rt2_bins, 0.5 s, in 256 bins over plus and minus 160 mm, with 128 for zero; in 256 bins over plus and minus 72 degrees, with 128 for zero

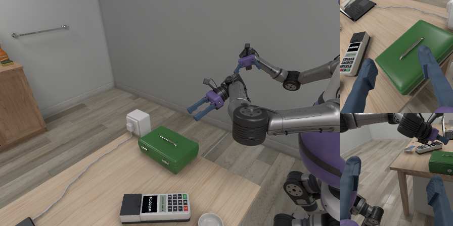R 485 -82 290, -31 95 -9, 89 25 -38, 100. L 569 320 215, 54 70 -47, 76 -65 -11, 63. Camera 200 1002 685, 50 -69 -52, -82 -56 -5

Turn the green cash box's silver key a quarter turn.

0 128 128 128 128 128 128 0 160 85 68 136 132 162 188
